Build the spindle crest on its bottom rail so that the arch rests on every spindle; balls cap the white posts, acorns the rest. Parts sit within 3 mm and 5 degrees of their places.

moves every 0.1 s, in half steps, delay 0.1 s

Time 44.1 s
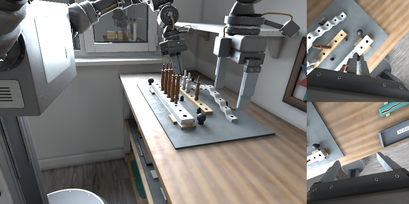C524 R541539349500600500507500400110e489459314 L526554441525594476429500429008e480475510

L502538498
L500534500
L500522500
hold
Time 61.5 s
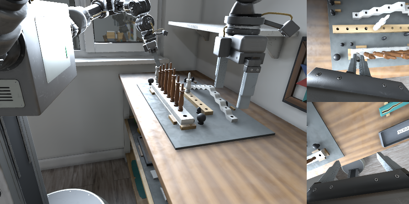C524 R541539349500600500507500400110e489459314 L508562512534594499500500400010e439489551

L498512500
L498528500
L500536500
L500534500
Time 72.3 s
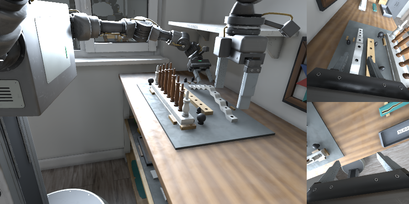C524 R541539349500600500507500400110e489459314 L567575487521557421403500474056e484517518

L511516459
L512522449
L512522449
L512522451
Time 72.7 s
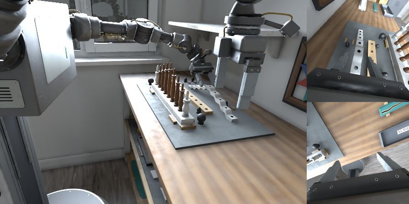C524 R541539349500600500507500400110e489459314 L570579478521557421403500474056e487520514

L511520455
L507510473
L501504488
hold
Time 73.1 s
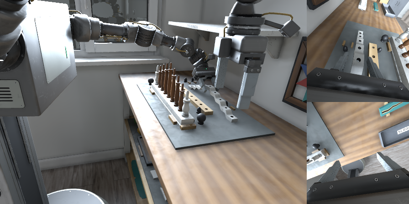C524 R541539349500600500507500400110e489459314 L571582471521557421403500474056e489522511

L500500502500500500460
L500500502500500500460
L500500500500500500460
L500500500500500500460
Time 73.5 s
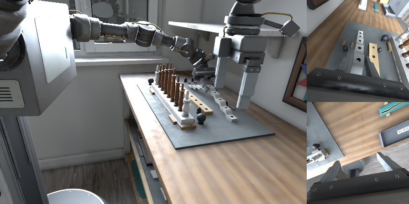C524 R541539349500600500507500400110e489459314 L571582472521557421403500474028e489522511

L500498500500500500472
hold
L496494500
L484468496
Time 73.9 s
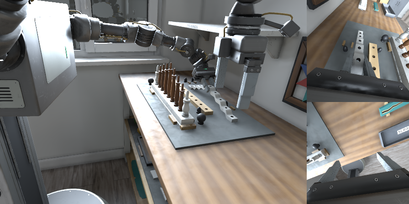C524 R541539349500600500507500400110e489459314 L571581471521557421403500474028e488522511

L464442494
L433438486
L406452481e428456596
L396454477
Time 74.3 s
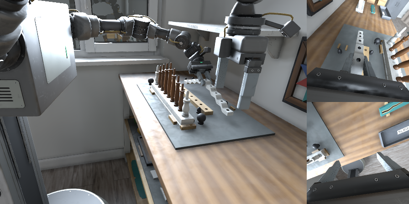C524 R541539349500600500507500400110e489459314 L559571469522557421404500474028e478513528

L398448478
L406436479
L414424480
L426414481
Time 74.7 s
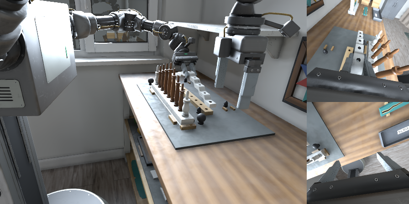C524 R541539349500600500507500400110e489459314 L538556463522557421404500474028e463506541

L431410484
L431412488e452462527
L429426491e451468526
L444474499
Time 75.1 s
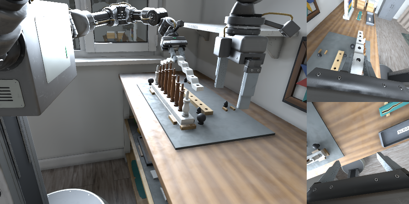C524 R541539349500600500507500400110e489459314 L525541461522557421403500474028e453499547

L463520506
L483530506
L498516504
hold
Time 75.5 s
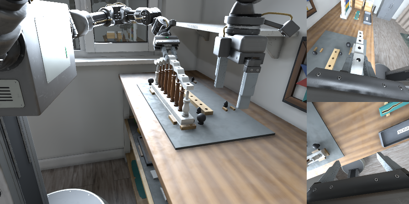C524 R541539349500600500507500400110e489459314 L521545462521557420403500474028e449501550

hold
hold
hold
L500498502
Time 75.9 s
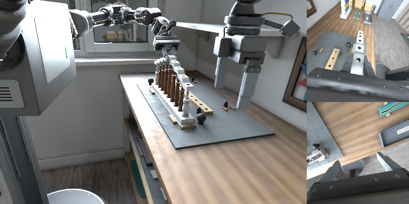C524 R541539349500600500507500400110e489459314 L521545462521557421403500474028e449501550

L498498502
hold
hold
hold
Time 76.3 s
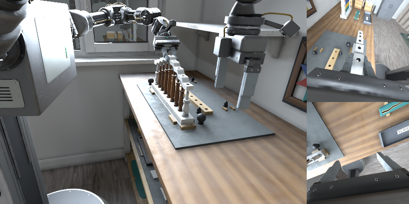C524 R541539349500600500507500400110e489459314 L520544462521557421403500474028e449501550

L500510498
L502520496
L500524496
L500524498
L498524500
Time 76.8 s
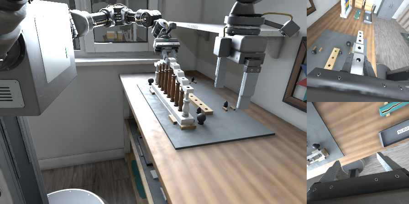C524 R541539349500600500507500400110e489459314 L521549461521557421403500474028e450503550

L500526500
L500528500
L500526500
L500516500
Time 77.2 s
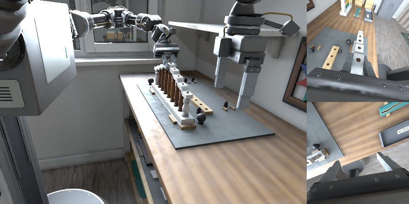C524 R541539349500600500507500400110e489459314 L521555461521557421403500474028e450506550

hold
hold
hold
L498502500500500500518
hold
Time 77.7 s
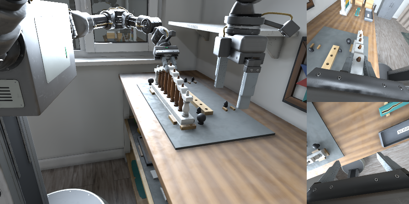C524 R541539349500600500507500400110e489459314 L521555461521557421403500474028e450506550

hold
hold
L500494502
L496470514
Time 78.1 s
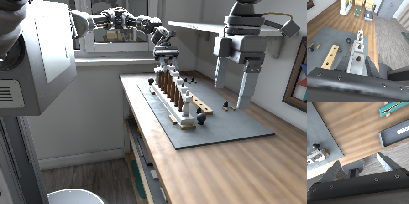C524 R541539349500600500507500400110e489459314 L520555461521557421403500474046e450506550

L495440528
L500424536502490502500e468468514
L509430543502480502500e464468514
L521468559502472502500
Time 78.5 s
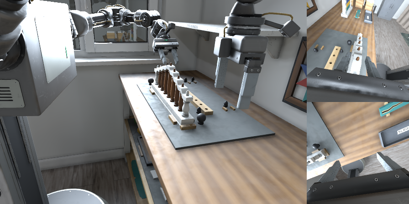C524 R541539349500600500507500400110e489459314 L521542469526558423405500468046e444501552

L529514576502468502486
L536542589502466502500
L537550595502468502500
L537550595502468502500
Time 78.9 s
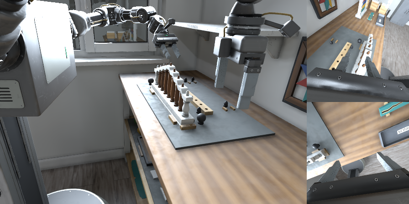C524 R541539349500600500507500400110e489459314 L527548486542559431415499447032e437505555

L535550595504468500500
L535550593504470500500
L535552595502470502500e487512505
L535552595502468502500
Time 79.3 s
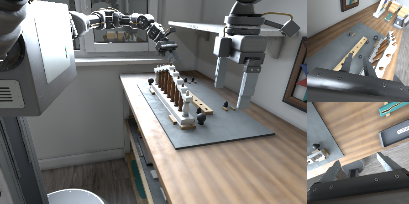C524 R541539349500600500507500400110e489459314 L534558506555561443429498430032e433509557

L535550595502468502500
L533550595502470502500
L535550595504470500500
L535552597504468500500
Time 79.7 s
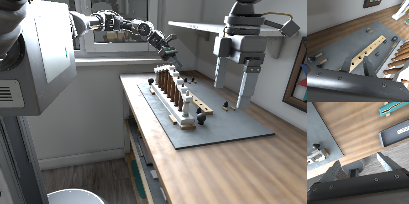C524 R541539349500600500507500400110e489459314 L541569526565562457446499416032e433512557

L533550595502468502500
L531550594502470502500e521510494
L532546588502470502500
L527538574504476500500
